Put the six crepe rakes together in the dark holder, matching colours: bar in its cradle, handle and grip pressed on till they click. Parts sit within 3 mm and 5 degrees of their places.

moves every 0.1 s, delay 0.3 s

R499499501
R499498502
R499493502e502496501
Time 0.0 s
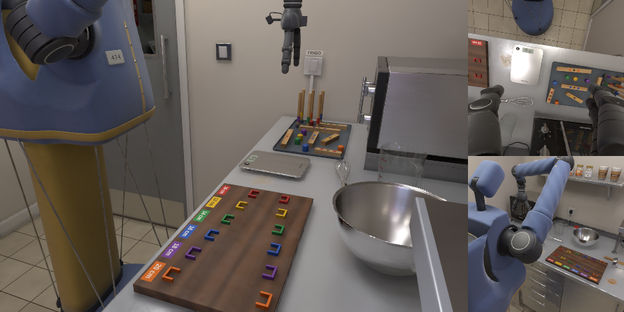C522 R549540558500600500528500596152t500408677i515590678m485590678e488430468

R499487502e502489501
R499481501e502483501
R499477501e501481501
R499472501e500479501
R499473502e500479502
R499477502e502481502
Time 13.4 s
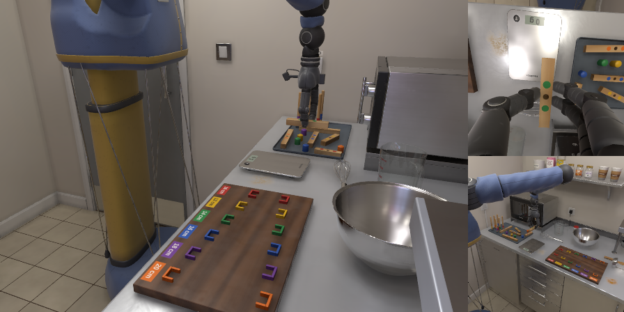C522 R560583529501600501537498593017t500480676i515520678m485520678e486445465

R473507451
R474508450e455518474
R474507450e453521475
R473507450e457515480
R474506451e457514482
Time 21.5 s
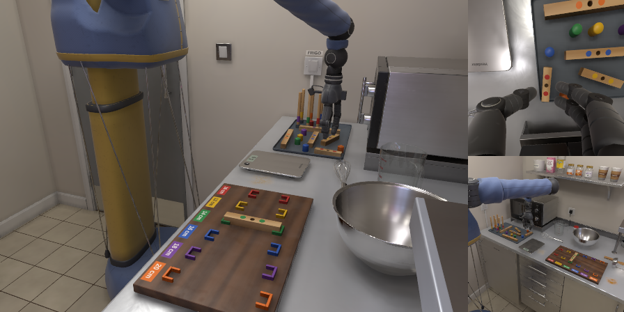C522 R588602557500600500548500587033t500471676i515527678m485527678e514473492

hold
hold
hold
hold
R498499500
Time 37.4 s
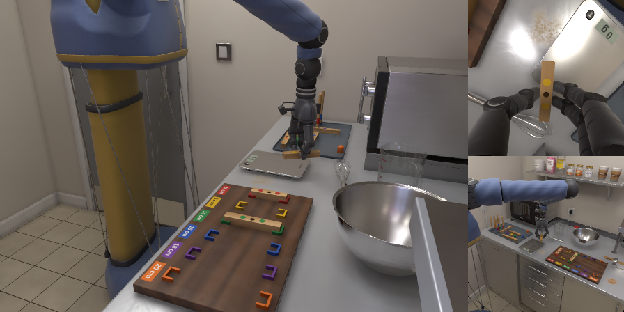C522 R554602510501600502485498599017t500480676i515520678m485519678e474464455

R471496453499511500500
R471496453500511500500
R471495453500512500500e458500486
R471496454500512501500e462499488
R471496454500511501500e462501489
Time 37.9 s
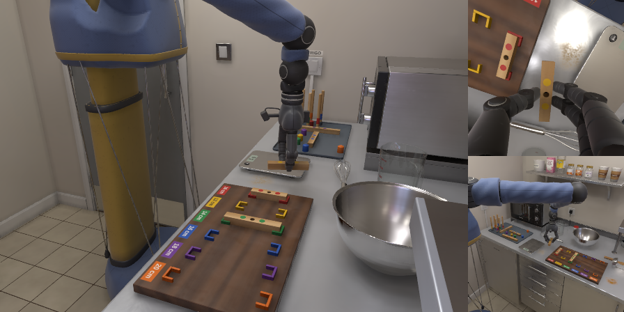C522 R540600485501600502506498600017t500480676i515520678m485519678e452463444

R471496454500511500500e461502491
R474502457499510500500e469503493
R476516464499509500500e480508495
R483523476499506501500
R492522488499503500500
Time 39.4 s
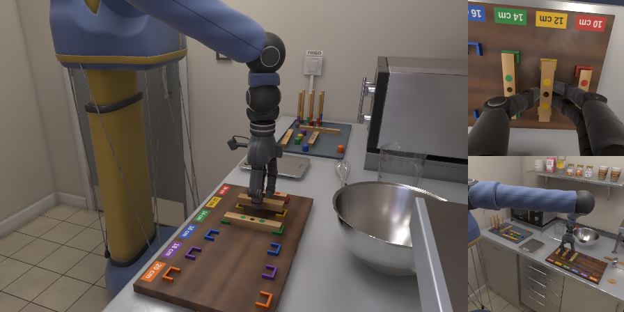C522 R518609448501600502535498594017t500480676i515520678m485519678e424467437

R499505501
R500503502
hold
hold
hold
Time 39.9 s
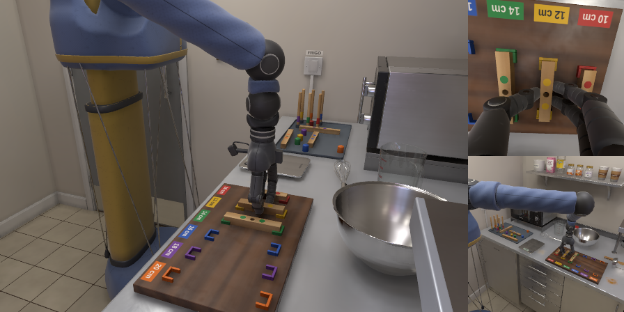C522 R519613448501600502535497594017t500480676i515520678m485519678e425468437

R499499501t500505498i500496499m500495498
R499498501t500499500i500499500m500499500
Rt500498500i500502500m500502500
Rt500498500i500503500m500503500
R499496501t500497500i500504500m500504500
R499492502t500496500i500504500m500505500
R500481504t500496500
R503471509t500496500i500503500m500503500e499490499
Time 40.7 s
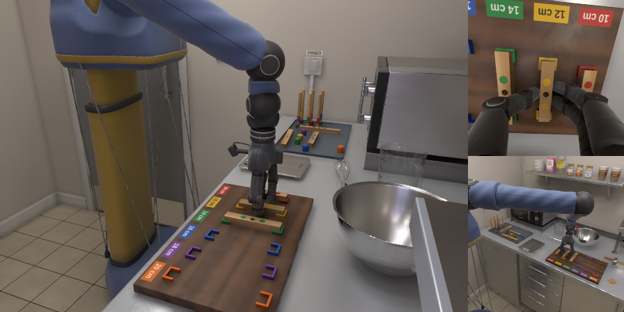C522 R519613448502600502535497594021t500478676i515521678m485521678e425468437

R510469524500494500500t500497500i500503500m500503500e508488501
R517475539500488500500m500502500e520490503
R522485550499485501500
R524492554499484501500
R525496555500484500500
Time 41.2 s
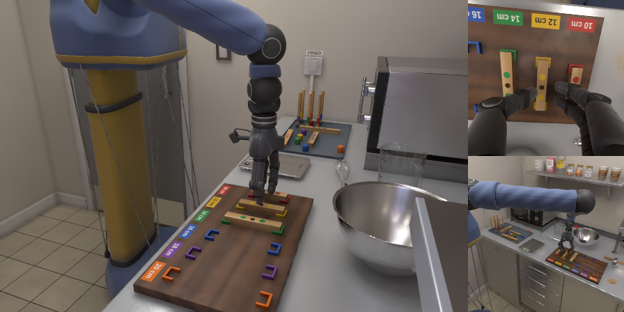C522 R520603452502600502533497595031t500472676i515526678m485526678e424464437

R524496554500485500500e540498511
R523497554500485500500e544497514
R524496554500484500500e545498516
R524495554501484500500e543499517
R524496555501485500500
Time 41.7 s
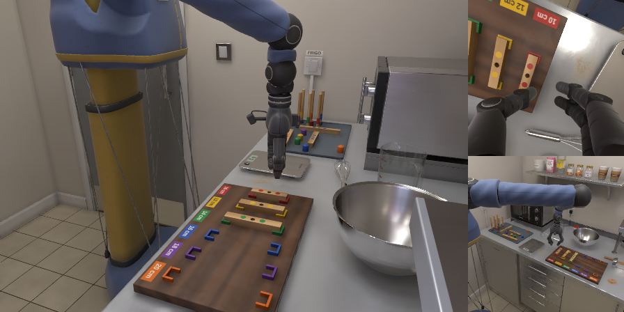C522 R533599479501600501505499600033t500471676i515527678m485528678e443462441

R524496554500485500500
R524496554500484500500e544500522
R524497554500484500500e545499526
R524497555500485500500e545499528
R523498554500485500500e543504530
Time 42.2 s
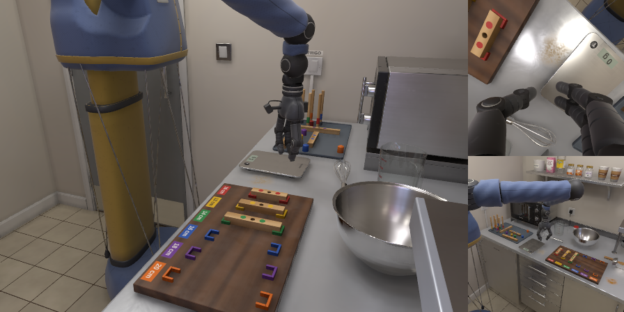C522 R545598507500600502477499597034t500471676i515527678m485528678e466461451

R525493554500485499500e542499532
R523497554500484500500e541502533
R524496555500484499500e540499535
R524497555500485499500
R524497554500485500500
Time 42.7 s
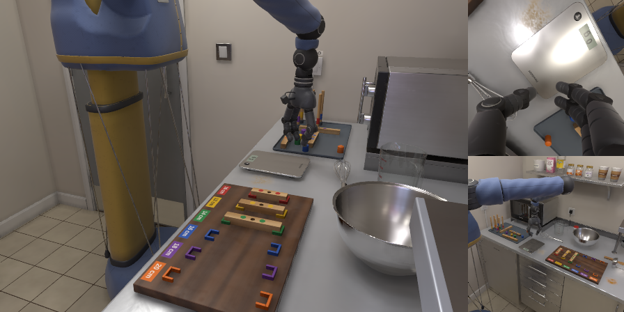C522 R558597535499600501451499587034t500471676i515527678m485528678e490460467

R524497554500484500500
R524497554500484499500e534499542
R524496555500485499500
R523495554500485499500
R523497554500484500500
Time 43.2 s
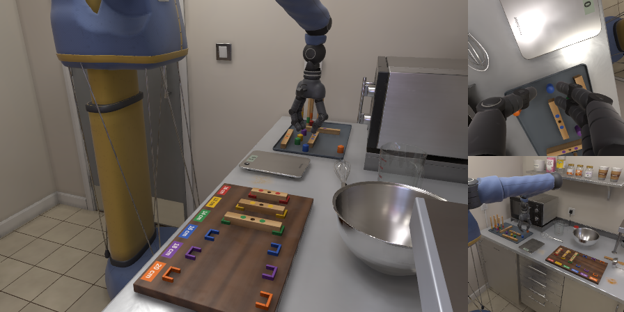C522 R571596563499600501428499569034t500471676i515527678m485528678e511460487

R523500553500485500500e527503548
R521510548500487499500e524507546
R516521538500489499500
R509524522500493499500
R502522508
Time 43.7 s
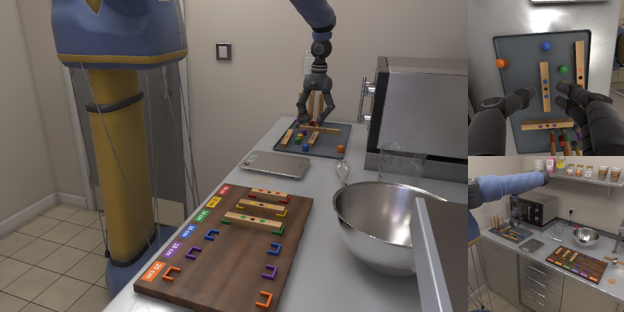C522 R583596591499600501411499547034t500471676i515527678m485528678e527460513

R499512501
hold
hold
hold
R500505501
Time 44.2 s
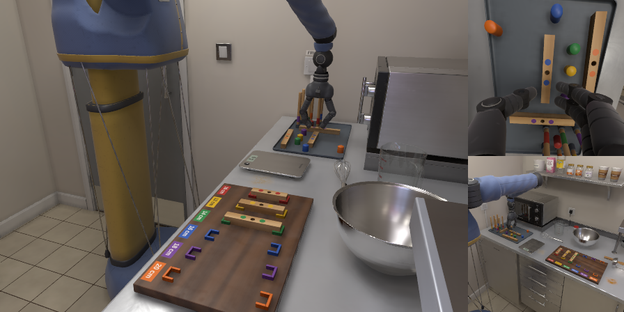C522 R588606601499600500407499537034t500471676i515527678m485528678e532466524

R500513500t500504500i500496500m500495500
R499520500t500505500i500495500m500494500
R499522501i500495500
R499519501t500505500i500495500m500494500
R499513501t500505500i500495500m500494500
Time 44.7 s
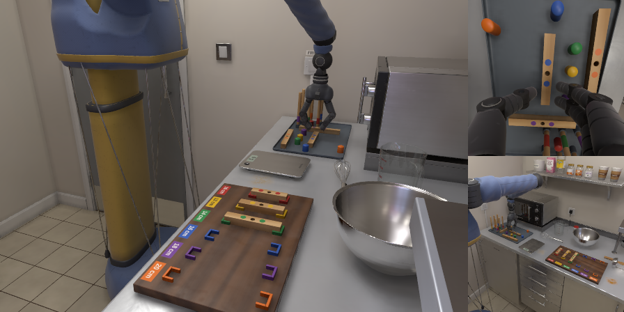C522 R588609601500600500407499537032t500472676i515527678m485527678e532468525

R499506501t500505500i500495500m500494500
R499501501t500499500i500499500m500499499
Rt500505498i500496499m500495498
Rt500512495i500492497m500491496
R500498500t500517493i500489495m500487495
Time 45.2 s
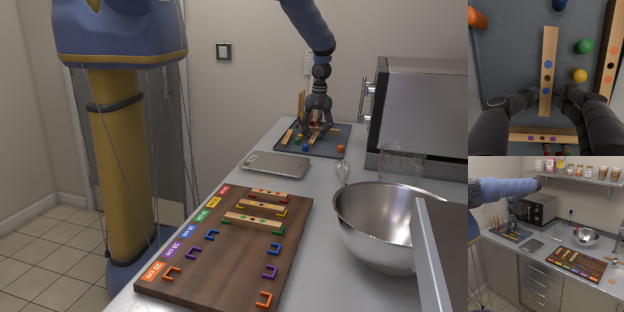C522 R588617601499600501407499537019t500478677i515520678m485519679e532474526

R499491500
R498482498499501500500i500489496
R494473488499503500500e495482486
R488469475500506500500t500514495e490480472
R483476461501509500500
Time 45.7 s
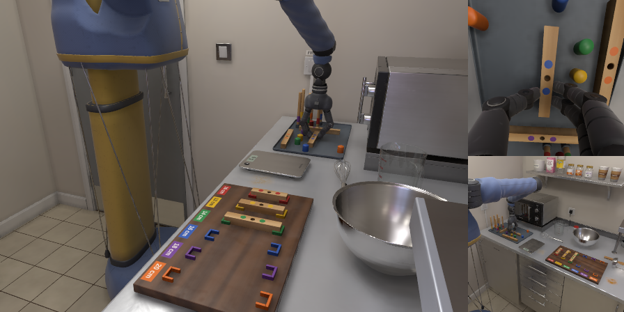C522 R588616601500600501407499537016t500480676i515519678m485518678e532474525

R480488453500512501500
R478496449500513501500
R478497450500512501500
R478497449500512500500
R478497450500512500500e472493460
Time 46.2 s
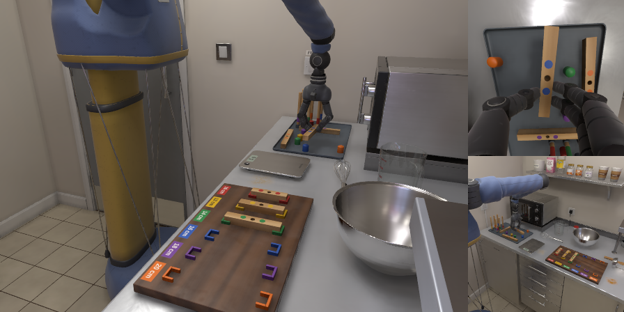C522 R581605583500600500414500551016t500480676i515519678m485518678e522466504

R478496450500512501500
R478495450500512501500
R477498449500512501500
R478497448500512500500
R479496449499512500500e465497467
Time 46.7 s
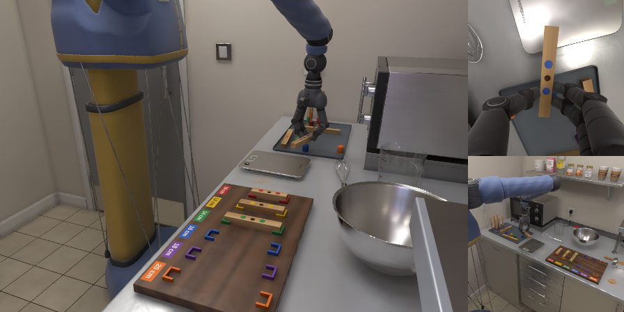C522 R571604558500600501425499566016t500480676i515519678m485518678e510463486

R478496450499512501500
R478496450500512501500
R478496449500512500500
R478496449499512500500e461497473
R478496449499512500500e463495477
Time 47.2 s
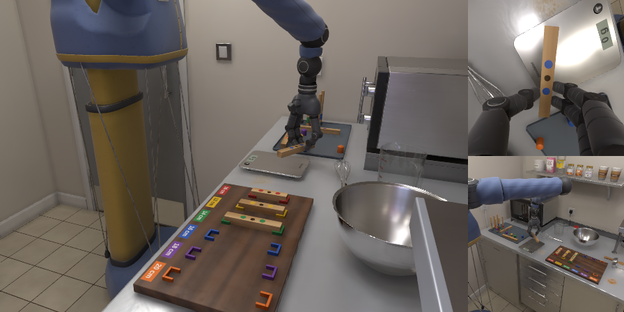C522 R560603531500600501442499581016t500480676i515519678m485518678e490463467

R479496450500512501500e462497477
R479496450500512501500e462499479
R478496450500513500500e461500481
R478496449499513500500
R478495449499512500500
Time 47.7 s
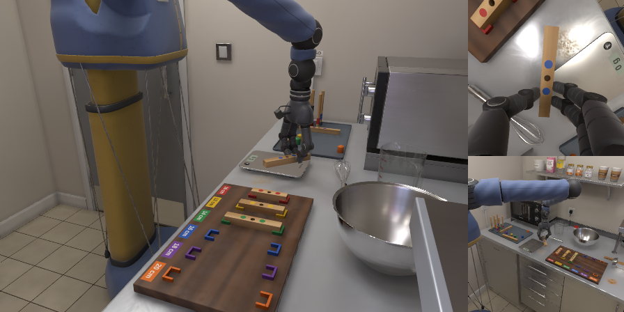C522 R548602500500600502463498593016t500480676i515519678m485518678e465461450

R478496450500512500500
R478496449500512500500
R478496449499512501500e470499490
R478496450499512501500e471499491
R479496450500512500500e472501493
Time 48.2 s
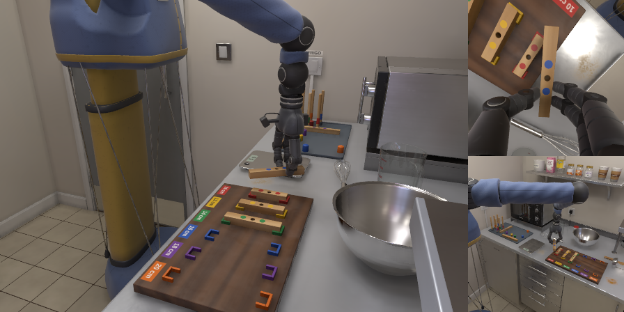C522 R538601476500600502483498598016t500480676i515519678m485518678e448461443

R478496449500512500500e472502493
R479495449499512500500e475503494
R478496450499512500500e478504496
R478496449499512500500e481503497
R479495449500512500500e484502497
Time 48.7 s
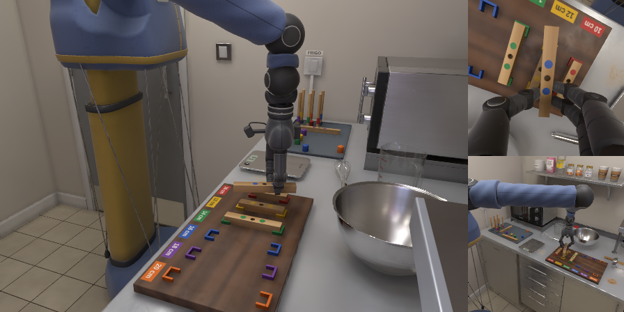C522 R527599448501600502505497600016t500480676i515519678m485518678e431461438

R478499451500512500500e488504499
R480509457499511500500e494507498
R484520465499509500500e503511500
R491523480499505500500
R497518493
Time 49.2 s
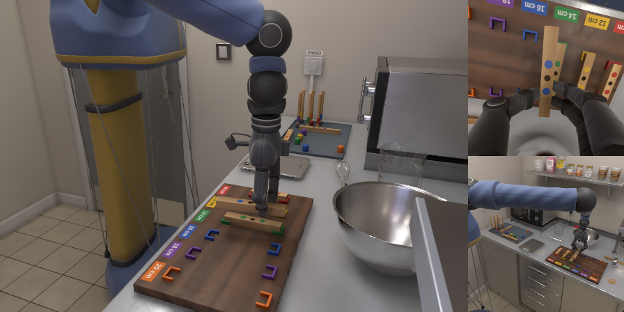C522 R517599421501600503526497596016t500480676i515519678m485518678e419462436

R500509501
hold
hold
hold
R499498501
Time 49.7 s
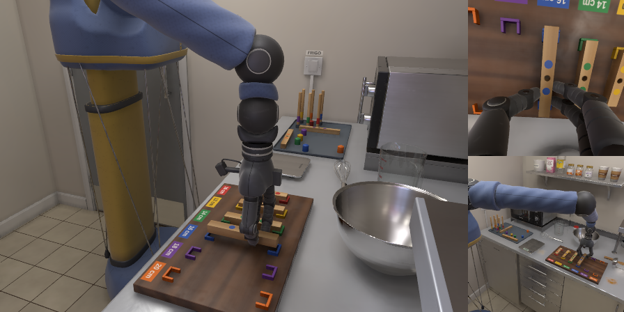C522 R513609410501600502534498594016t500480676i515519678m485518678e420466436

hold
R500500502
R500502502
R499504502501500500500
R499505502
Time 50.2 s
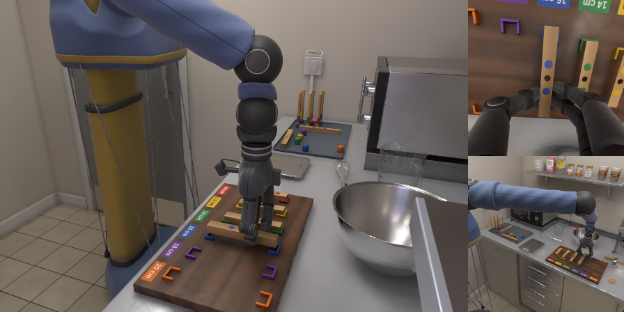C522 R512609410501600502534498594016t500480676i515519678m485518678e420466436

R499506501
R499506501
R499504501
hold
hold
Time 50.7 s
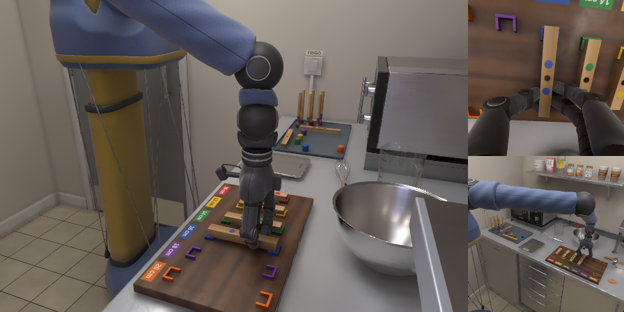C522 R513612411501600503534497594016t500480676i515519678m485518678e422467436

Rt500511496i500491497m500491497
R499498502t500504499i500497499m500497499
Rt500499500i500501500m500501500
R500497501t500498500i500502500m500502500
R500496501t500497500i500503500m500503500
R500492502t500496500i500504500m500504500
R500481504
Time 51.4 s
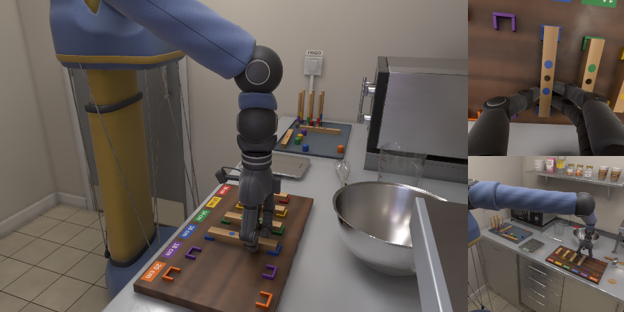C522 R513613411501600503534497594018t500479676i515520678m485519678e422468436

R501471508t500497500i500503500m500504500
R508470522t500497500i500503500m500504500e501489500
R516475537i500503500
R522484548t500498500
R523492551
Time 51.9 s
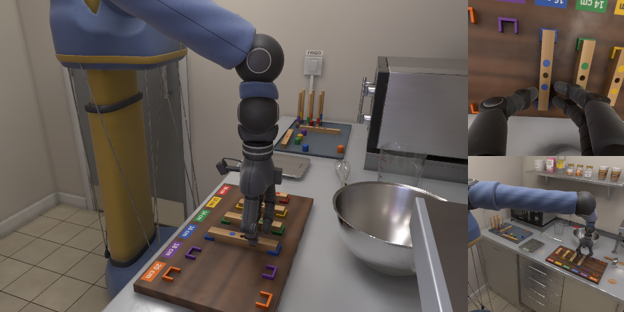C522 R513605413502600503534497594028t500474676i515525678m485525678e419464436

R523497552500500501500e526499504
R524497552e528500504
R523497552e528500505
R522497552e528502506
R522497553500501500500e530502507
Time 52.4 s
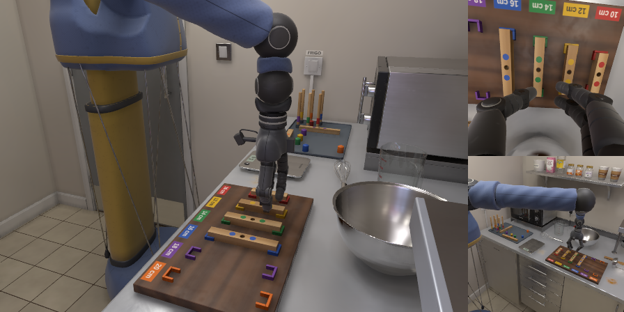C522 R524600435501600502534498594033t500471676i515527678m485527678e425463437

R523497553e532503508
R523497552e533502509
R523497552e534501510
R523497552e535503512
R523496552e535503512
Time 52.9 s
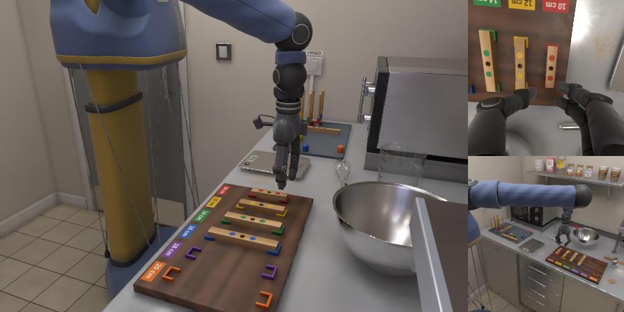C522 R536599462501600501535499594033t500471676i515527678m485527678e440463440

R523496552e536503514
R523496552e537503516
R522498552e538505518
R523497552
R523497553500500500500
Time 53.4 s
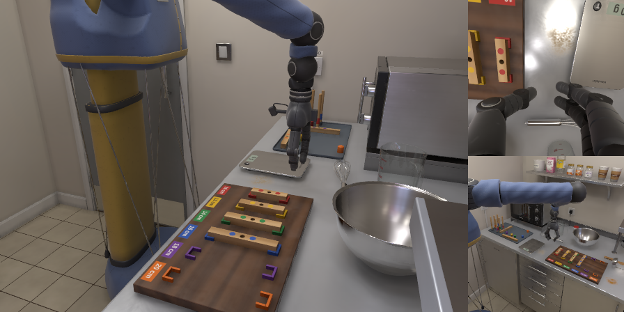C522 R548598488501600501535498594033t500471676i515527678m485527678e459463447

R522498552e540504524
R523496552e540502525
R523496552e538503527
R523496552e537507528
R523497552500501500500e537506531
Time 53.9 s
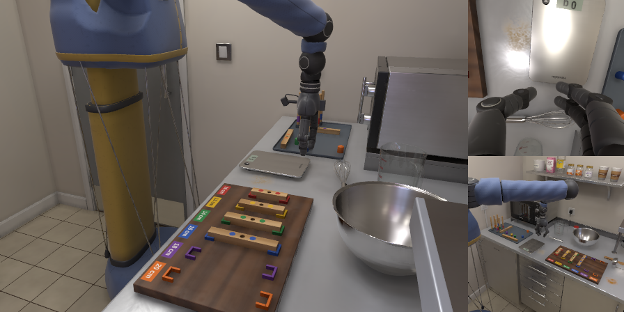C522 R560598515500600501535499594033t500471676i515527678m485527678e479464458

R522498552e537506533
R523497552e535505534
R523498552e533506535
R523497552e533507537
R523497552e532505539
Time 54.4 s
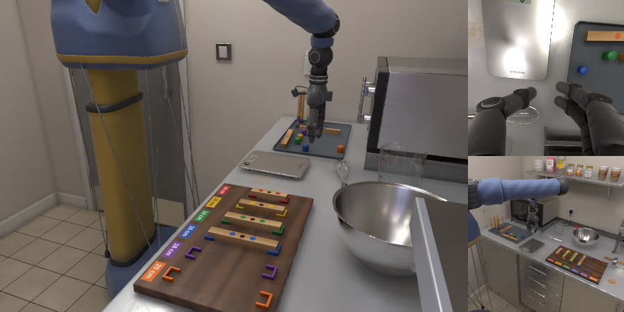C522 R572597542500600501536499593033t500471676i515527678m485527678e499466475

R522498552
R523497552
R522497552
R523497552e527503546
R523497552
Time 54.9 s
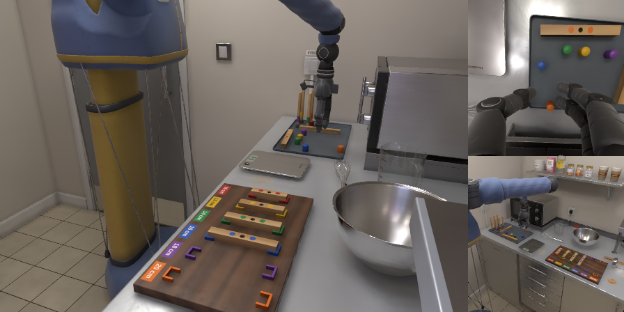C522 R584596569500600501536499593033t500471676i515527678m485527678e516468495

R524497552
R522498552499501500500
R522497552
R522500551e518505555
R519512544
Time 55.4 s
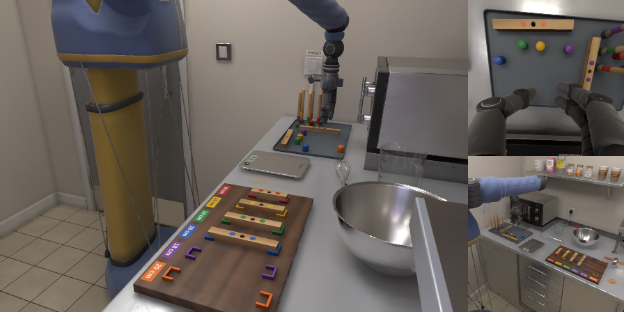C522 R596595596500600501536499593033t500471676i515527678m485527678e530470519

R515523536
R508526521
R503520508
R500511500
hold
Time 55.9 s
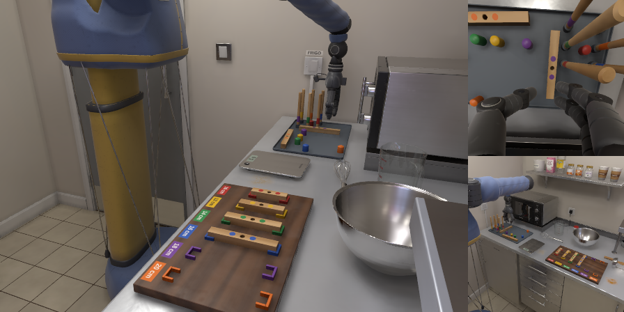C522 R607600620499600500537500593033t500471676i515527678m485527678e538475546

hold
hold
R497505501
R496513500500500499500t500504500i500496500m500495500
R497520500i500495500
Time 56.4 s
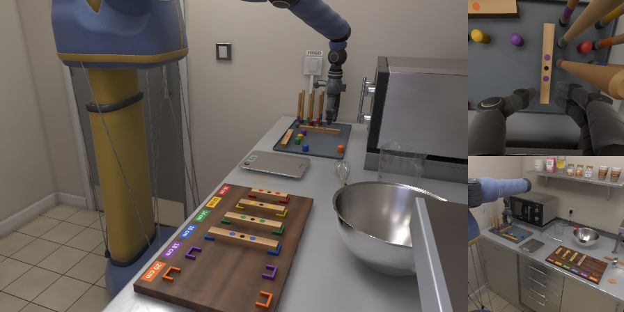C522 R608606622500600500537500593033t500471676i515527678m485527678e538479549

R499522500t500504500i500495500m500495500
R499519501t500504500i500495500m500494500
R499514501t500504500i500495500m500495500
Rt500504500i500495500m500494500
Rt500499500i500495500m500498500
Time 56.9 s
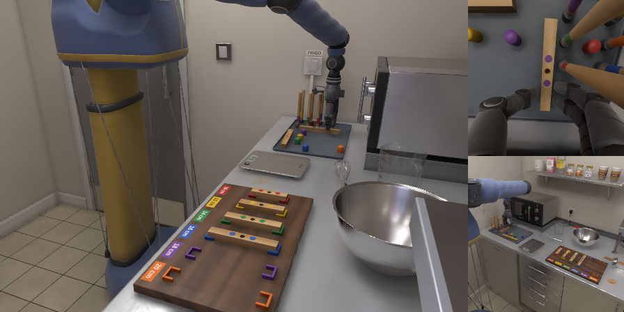C522 R607613622500600500537500593025t500475676i515523678m485523678e538484549

R499499501t500503499i500498499m500497499
Rt500510496i500494497m500492497
R499498501t500517493i500490495m500488495
R499490501t500518493i500488495m500487495e501494500
R498481498e501487495
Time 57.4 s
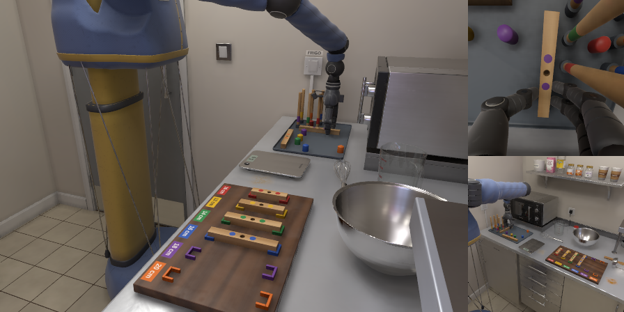C522 R607617621500600500537499593019t500476677i515519678m485518679e537487550

R492472486t500516494
R486469472m500487495
R481477458
R477490450e484491449
R475497447e481494448
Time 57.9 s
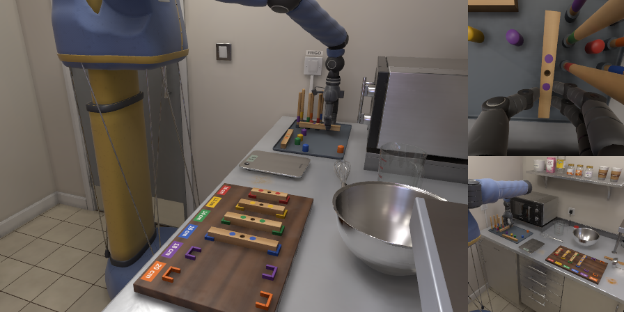C522 R606611619501600500537499593016t500479676i515518677m485518678e537482545

R476497448e479495450
R475497449500499501500e478497452
R476497449e477494455
R475497448e475495456
R476496448e473494457
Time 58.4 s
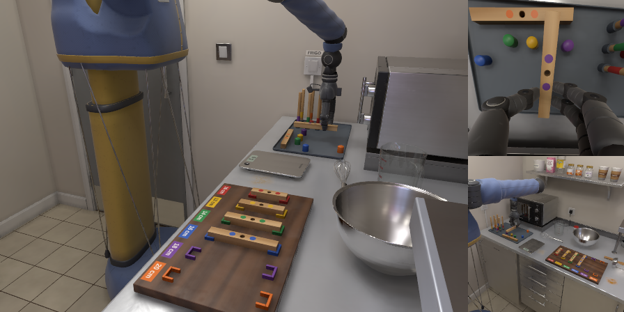C522 R595605594501600501537499593016t500479676i515518677m485518678e529476518

R475498448e472496458
R476497449e471496460
R476496449e469496461
R476495449e468494463
R475498448e466496464
